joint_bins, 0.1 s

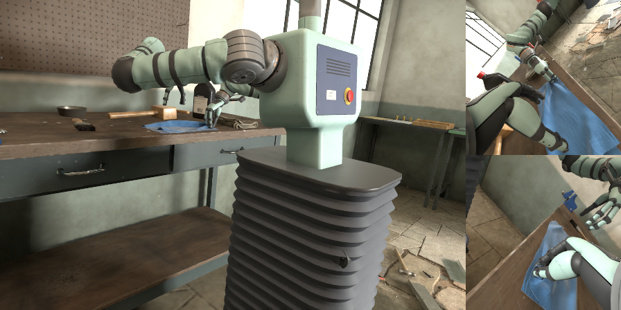R joints 66 47 -51 89 120 -78 -23, 515 -80 897, 0 5 -100, 0 100 5, 0, tips 14 35 105, 17 46 106, 3 43 106. L joints 71 47 -41 88 123 -90 -7, 539 98 988, 0 -4 -100, -13 99 -4, 76, tips 13 5 104, 18 -83 105, 3 -84 105. Torso joints 220. Base. Camera -452 797 1085, 67 -71 -23, -71 -70 9

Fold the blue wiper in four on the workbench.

128 129 128 128 128 128 128 7 128 127 127 128 129 127 128 129 128 128 128 128 128 128 128 128 241 128 128 128 128 128 128 128 128 128 128 128 128 128
